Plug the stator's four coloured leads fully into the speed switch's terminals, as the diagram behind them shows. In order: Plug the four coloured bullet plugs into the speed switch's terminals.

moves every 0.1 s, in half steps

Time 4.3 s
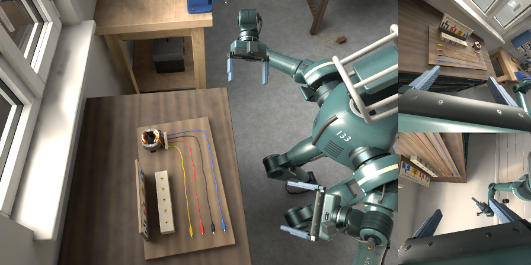C557 R532691420495545411596527509110e546733502 L549705319423548542521456588110e606749276

hold
R500496500 L500496500
R500484500e500484500 L500484500e500484500
R500470500e501470502 L500470500e500470500
R500458500e499458498 L500458500e500458500
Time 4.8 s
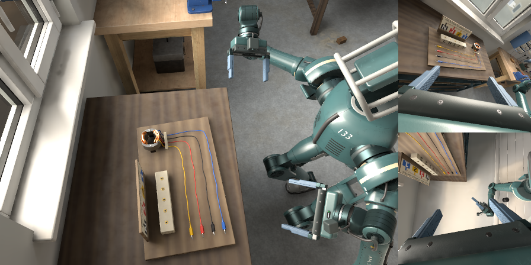C557 R532687420496545411596527509110e546729502 L549701319423548542521456588110e606746276

R500448500e496452495 L500448500e497450500
R500448500e497450497 L500448500e497450500
R500454500e500454500 L500454500e500454500
R500458500e501456502 L500456500e500456500
R500456500e500456500 L500456500e500456500
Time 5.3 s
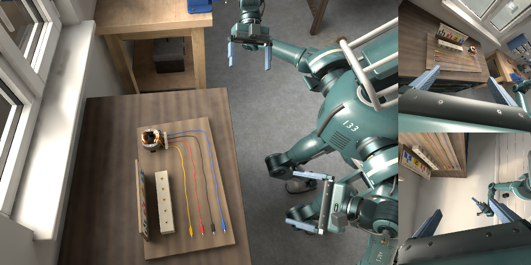C557 R532673420496545411596527509110e545716501 L549687319423548542521457588110e606732275

R500458500e500458500 L500458500e500458500
R500460500e501460502 L500460500e500460500
R500460500e500460500 L500460500e500460500
R500462500e501462502 L500462500e503462500
R500472500e505468506 L500472500e506470500
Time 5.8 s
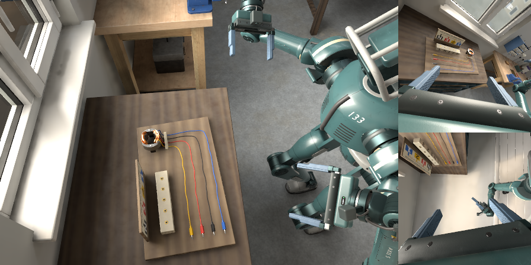C557 R531662420496545411596527509110e545705501 L549676319423548542521456588110e606721275

R500486500e505482506 L500486500e504486502
R500496500
hold
hold
hold
hold
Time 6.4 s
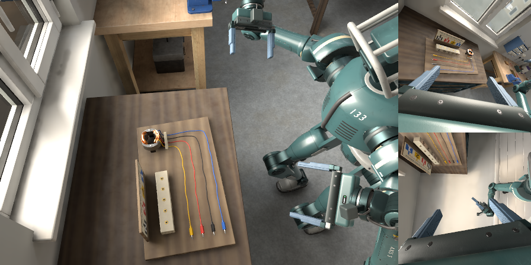C557 R532661420495545411596527509110e546703502 L549675319423548542521457588110e606719276

B503498507
B510492522
B519486540
B526482553
B529480559
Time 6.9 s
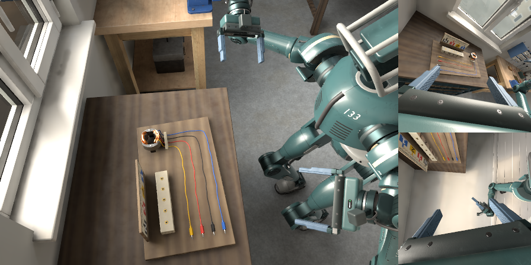C557 R524661414503545411595528517110e528703495 L550675315420548536514457589110e612719277

B528481556
B522485544
B513491527
hold
hold
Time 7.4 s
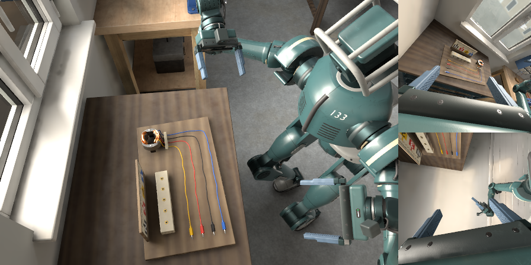C557 R510661400517545413591527532110e505703483 L551675307416548523499456590110e618719279

hold
hold
hold
hold
R496502480502502499460
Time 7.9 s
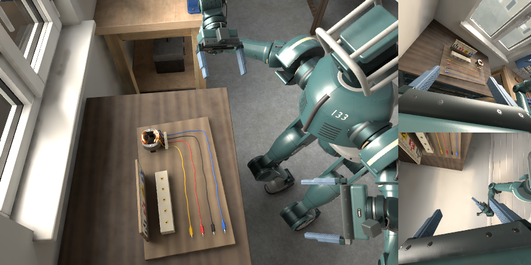C557 R511661400517545412591527531110e506703484 L552675307416548523500457590110e618719278

R489506457505502496460
R481516432507504496460
R477528417509504495460
R475542406508506494467
R472554400508506494500
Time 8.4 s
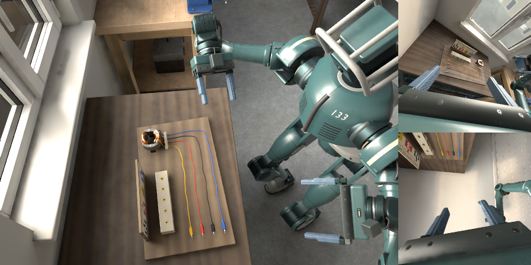C557 R505669379516551415593520530069e501702471 L552675307416548523499457590110e618719278

R471566398508506494500
R471572401506506492500
R473578404505506493500
R475582409503506495500
R476586413503506495500
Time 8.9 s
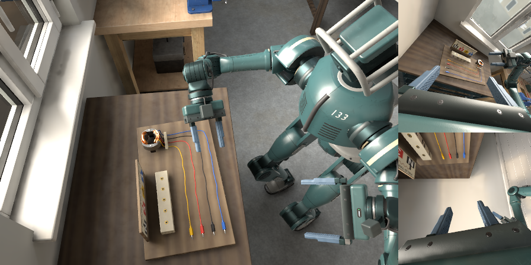C557 R498689353515554417596513526058e500708455 L552675307416548523499457590110e618719278

R477588417505506493500
R478592419505506493500
R479596423503506495500
R480598428503506495500
R481602429502506493500
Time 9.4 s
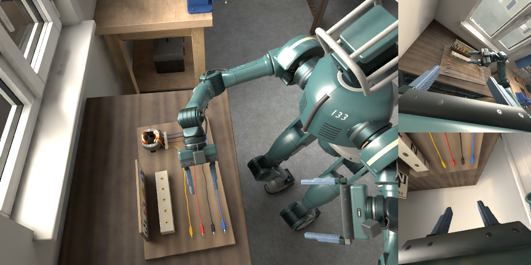C557 R492715332515557419597506522058e502717442 L552675307416548523499457590110e618719278

R484606435502508493500
R486606444502508493500
R489598454500506494500
R493584464500504494500
R496564477
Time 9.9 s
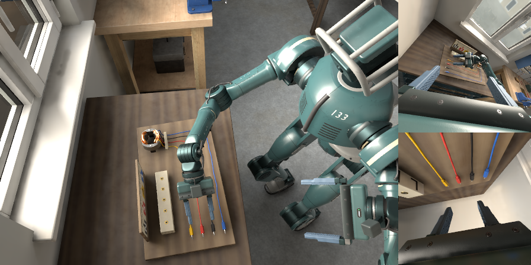C557 R490740319514557419598500517058e508727432 L552675307416548523499457590110e618719278

R500546487500502500500
R500528494
R500516497
R500508497
hold
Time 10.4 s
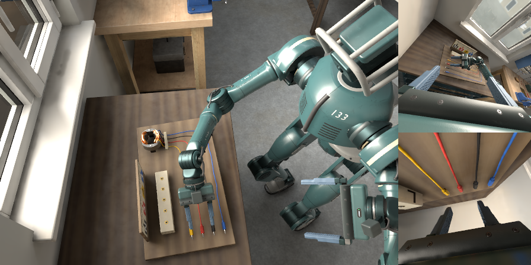C557 R490746317513557419599500517058e510730430 L552675307416548523500457590110e618719278

hold
hold
R498514501500500500468
R498530501
R499540498500502500500
R500540497
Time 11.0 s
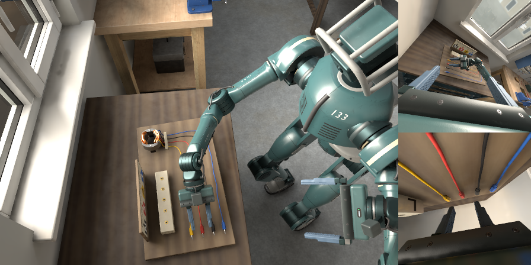C557 R489751317513557419599500516041e511732430 L552675307416548523500456590110e618719278

R500536500
R498526501
R500516500
R500510500
hold
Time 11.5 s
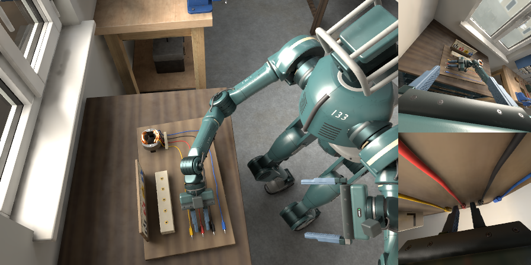C557 R490757317513557419599501516026e512734430 L552675307416548523500457590110e618719278

hold
R498506501502500499474
hold
hold
hold
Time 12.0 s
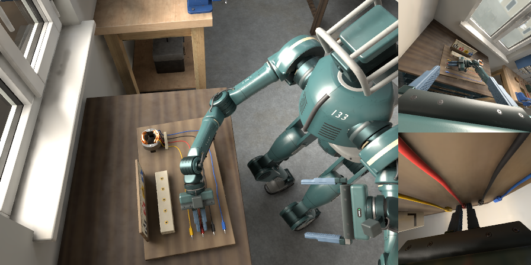C557 R489757317513557419599500516011e512734430 L552675307416548523500457590110e618719278

hold
hold
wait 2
R498494501501500510500
R495480504500498524500
R489464509499496545500
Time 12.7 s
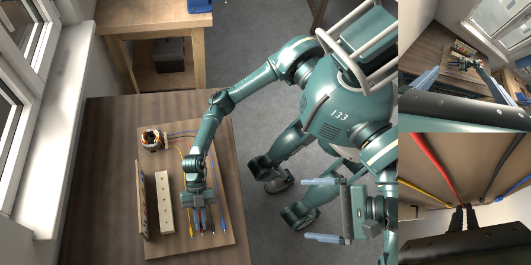C557 R488754318506558419598513517010e511734432 L552675307416548523500456590110e618719278

R484456519501494560500e482484531
R478454529506492569500
R471456540513490573500
R466462550523490573500
R464466557530490572500
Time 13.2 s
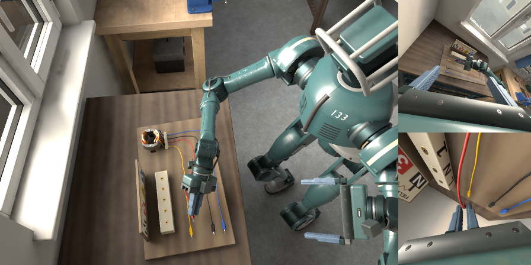C557 R482744326477560424573563527010e505726441 L552675307416548523500456590110e618719278

R461470562539488567500
R458474568546486563500
R455478570551484556500
R455486570556484550500
R453492569562482542500
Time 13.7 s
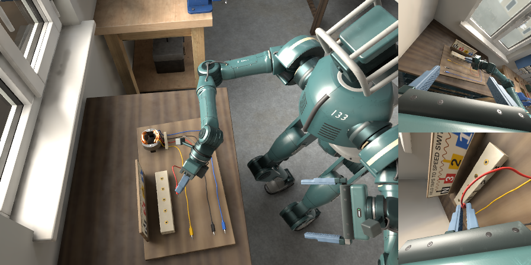C557 R471737345449567446525572565010e501711449 L552675307416548523500456590110e618719278

R454496566567480535500
R454500560570476527500
R453506553571474518500
R462510538562476508500
R470514526551478501500
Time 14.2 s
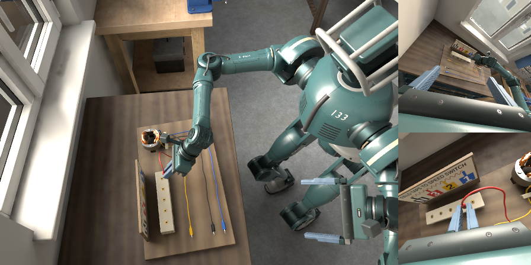C557 R458738360441579482492517598010e500698445 L552675307416548523500457590110e618719278

R476512515538482499500
R482510507527488498500
R490506501514494498500
R494506500
hold
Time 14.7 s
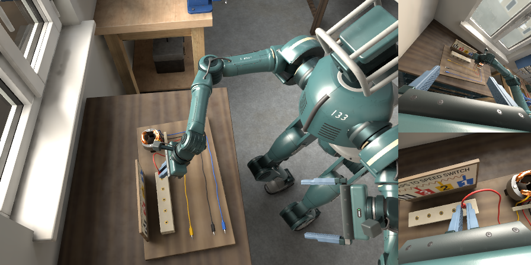C557 R455741362443582491485500599010e501696440 L552675307416548523500457590110e618719278

hold
hold
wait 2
R500510503
R500520503
R500520503
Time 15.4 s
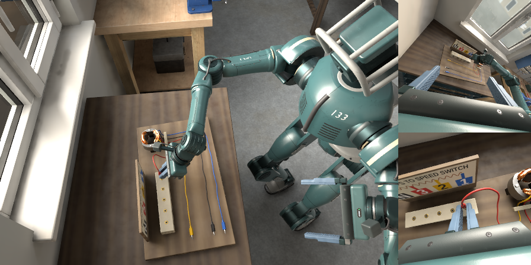C557 R455743362443582491485500599010e501698441 L552675307416548523500457590110e618719278

R500514500
R500510500
R500508500
R500508500
R500508500
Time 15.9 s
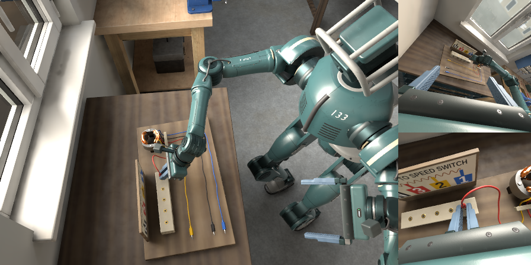C557 R454746362443582491485500599010e501699441 L552675307416548523500456590110e618719278

R500508500
R503508500
hold
hold
hold
R500514500
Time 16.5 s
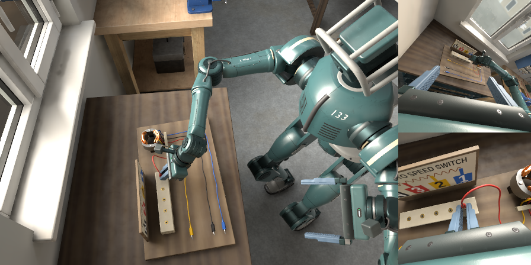C557 R455747362442581491485500599010e501699441 L552675307416548523500457590110e618719278

R500522500
R500526500
R500530500
R500536500
R500536500
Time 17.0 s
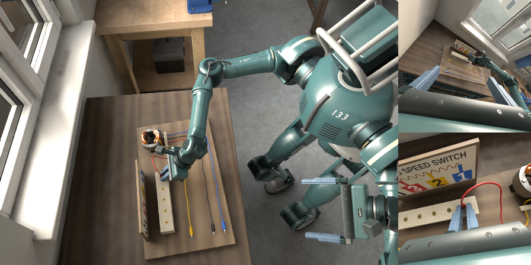C557 R455749362442581491485500599010e501701441 L552675307415548523500457590110e618719278

R500538500
R500536500
R500520500
R500502500
R500498500502498493500
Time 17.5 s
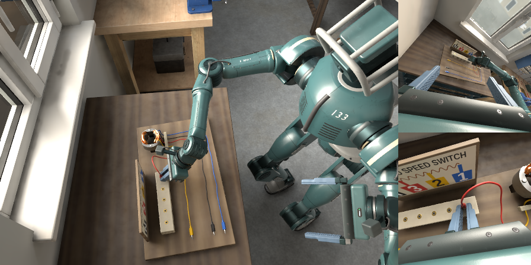C557 R454749362442581491485500599010e501701441 L552675307416548523500457590110e618720278

R500496500
hold
hold
R502496499500500500516
hold
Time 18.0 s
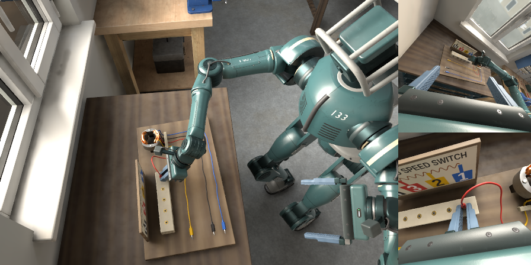C557 R454749362443582491484500599013e501700441 L552675307416548523500456590110e618719278

hold
hold
R508496501497502500500
R521488500493504501500
R533480493479510503500
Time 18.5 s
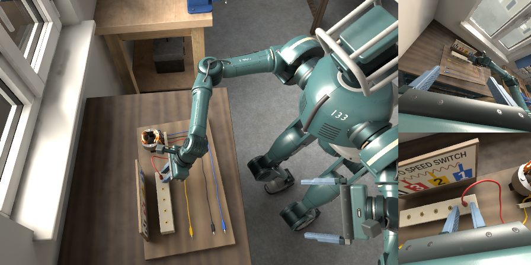C557 R457747362443581489485503599026e500700442 L552675307416548523500456590110e618719278

R540478482457520502500
R542478466441526498500
R541480452431528490500
R539484441429526479513
R535490433430524470500
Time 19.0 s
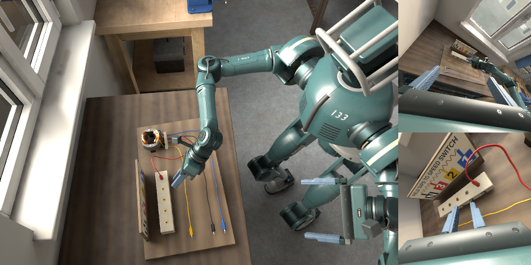C557 R468742352443572461509553584030e500706448 L552675307416548523500456590110e618719278

R531494429433522462500
R529498426437518454500
R523502425445516447500
R521506426451514442500
R520510431457514437500
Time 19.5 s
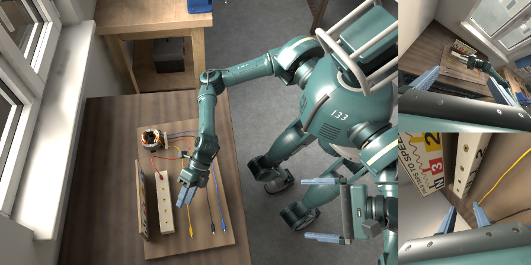C557 R474741334461564434547576545039e503719443 L552675307416548523500457590110e618719278

R518512438464512431500
R516514444472510427500
R515518453480510425500
R513520463489508428500
R512518474495506436500
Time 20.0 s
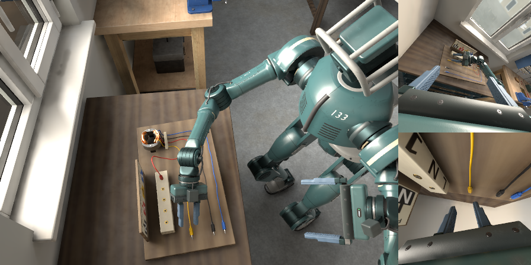C557 R479745318495559419591536520039e508726431 L552675307416548523499457590110e618719278

R508514485500504450500
R506510492501504465500
R503508497502502477500
R502506499
R500504500500500497500
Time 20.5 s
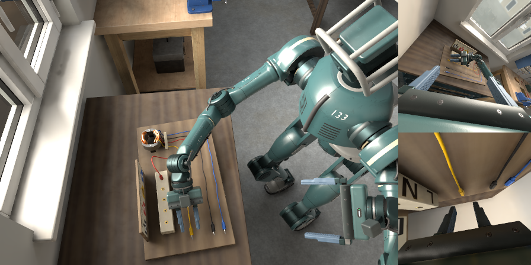C557 R480749315514557419599500517039e510726424 L552675307416548523500457590110e618719278

hold
hold
hold
R500518503501502502487
R500534503
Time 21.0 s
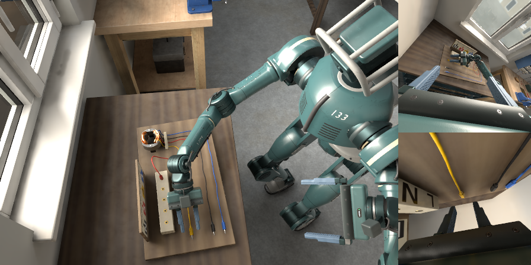C557 R480751316513558419599500516035e511727425 L552675307416548523500456590110e618719278

R501538502500502500500
R500530500
R500520500
R500512500
R500506500
